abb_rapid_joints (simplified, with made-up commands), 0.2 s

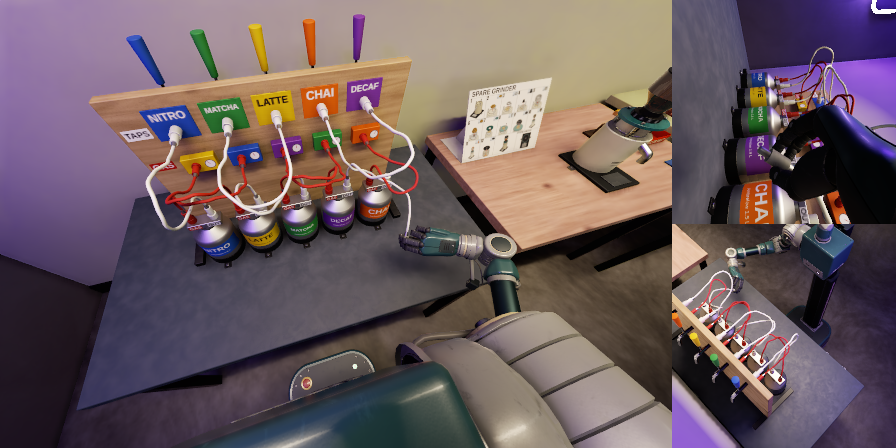R joints -19 26 34 94 111 -84 -135, 386 -322 134, 77 33 -55, -10 90 42, 11, tips 15 35 124, 24 61 125, 6 61 125, -10 43 56, -22 42 51. Torso joints 730. Base. Head -16 56. Camera 119 -25 720, 54 -15 -83, -28 -96 0
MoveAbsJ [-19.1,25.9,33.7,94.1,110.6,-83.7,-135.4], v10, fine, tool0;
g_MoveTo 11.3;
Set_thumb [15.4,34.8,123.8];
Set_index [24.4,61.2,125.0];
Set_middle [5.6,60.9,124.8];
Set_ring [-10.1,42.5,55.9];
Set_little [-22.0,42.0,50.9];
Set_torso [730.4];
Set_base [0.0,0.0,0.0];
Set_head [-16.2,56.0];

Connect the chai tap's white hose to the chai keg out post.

MoveAbsJ [-14.5,21.7,36.1,90.7,108.9,-77.3,-141.8], v300, fine, tool0;
g_MoveTo 0.5;
Set_thumb [17.5,63.9,110.8];
Set_index [21.5,45.4,119.0];
Set_middle [5.5,46.6,117.7];
Set_ring [-10.6,42.1,56.4];
Set_little [-21.6,42.0,50.9];
Set_base [-0.1,0.0,0.0];
